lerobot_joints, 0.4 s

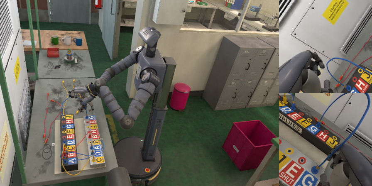R joints 50 1 -72 87 21 -74 62, 504 162 75, -5 17 -98, 95 30 0, 23, tips 17 20 106, 16 73 107, 7 43 74, -10 40 64, -22 39 59. L joints 35 42 -24 122 24 -82 23, 579 254 255, 37 16 -92, -92 21 -33, 19, tips 16 -23 106, 17 -70 107, 6 -44 73, -10 -40 65, -21 -39 59. Torso joints 781. Base. Camera 430 1573 1237, -18 -81 -55, -98 12 14
{"right_j1.pos": 50.0, "right_j2.pos": 0.7, "right_j3.pos": -72.1, "right_j4.pos": 86.9, "right_j5.pos": 21.4, "right_j6.pos": -73.7, "right_j7.pos": 62.5, "right_grip.pos": 24, "right_thumb_x.pos": 16.9, "right_thumb_y.pos": 20.4, "right_thumb_z.pos": 106.2, "right_index_x.pos": 16.5, "right_index_y.pos": 73.5, "right_index_z.pos": 107.4, "right_middle_x.pos": 6.5, "right_middle_y.pos": 43.5, "right_middle_z.pos": 73.9, "right_ring_x.pos": -9.8, "right_ring_y.pos": 40.1, "right_ring_z.pos": 64.1, "right_little_x.pos": -21.5, "right_little_y.pos": 38.7, "right_little_z.pos": 59.2, "left_j1.pos": 35.0, "left_j2.pos": 41.7, "left_j3.pos": -23.9, "left_j4.pos": 121.9, "left_j5.pos": 23.9, "left_j6.pos": -81.6, "left_j7.pos": 22.5, "left_grip.pos": 20, "left_thumb_x.pos": 16.3, "left_thumb_y.pos": -23.0, "left_thumb_z.pos": 105.6, "left_index_x.pos": 17.0, "left_index_y.pos": -70.4, "left_index_z.pos": 106.6, "left_middle_x.pos": 6.1, "left_middle_y.pos": -43.7, "left_middle_z.pos": 73.2, "left_ring_x.pos": -9.8, "left_ring_y.pos": -40.0, "left_ring_z.pos": 65.4, "left_little_x.pos": -21.0, "left_little_y.pos": -39.5, "left_little_z.pos": 58.8, "t1.pos": 780.8, "forward.pos": 0.0, "left.pos": 0.0, "turn_left.pos": 0.0}

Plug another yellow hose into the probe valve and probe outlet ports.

{"right_j1.pos": 50.6, "right_j2.pos": 13.1, "right_j3.pos": -65.0, "right_j4.pos": 99.4, "right_j5.pos": 30.1, "right_j6.pos": -70.5, "right_j7.pos": 55.7, "right_grip.pos": 24, "right_thumb_x.pos": 16.9, "right_thumb_y.pos": 20.6, "right_thumb_z.pos": 106.0, "right_index_x.pos": 16.2, "right_index_y.pos": 73.3, "right_index_z.pos": 107.4, "right_middle_x.pos": 6.5, "right_middle_y.pos": 43.4, "right_middle_z.pos": 73.3, "right_ring_x.pos": -9.8, "right_ring_y.pos": 40.2, "right_ring_z.pos": 65.5, "right_little_x.pos": -21.4, "right_little_y.pos": 39.2, "right_little_z.pos": 58.7, "left_j1.pos": 34.8, "left_j2.pos": 41.6, "left_j3.pos": -24.0, "left_j4.pos": 122.0, "left_j5.pos": 23.6, "left_j6.pos": -81.6, "left_j7.pos": 22.7, "left_grip.pos": 23, "left_thumb_x.pos": 16.3, "left_thumb_y.pos": -20.9, "left_thumb_z.pos": 106.0, "left_index_x.pos": 16.8, "left_index_y.pos": -73.3, "left_index_z.pos": 107.7, "left_middle_x.pos": 6.1, "left_middle_y.pos": -43.7, "left_middle_z.pos": 74.1, "left_ring_x.pos": -9.8, "left_ring_y.pos": -40.0, "left_ring_z.pos": 66.2, "left_little_x.pos": -21.2, "left_little_y.pos": -39.5, "left_little_z.pos": 59.8, "t1.pos": 780.8, "forward.pos": 0.0, "left.pos": 0.0, "turn_left.pos": 0.0}
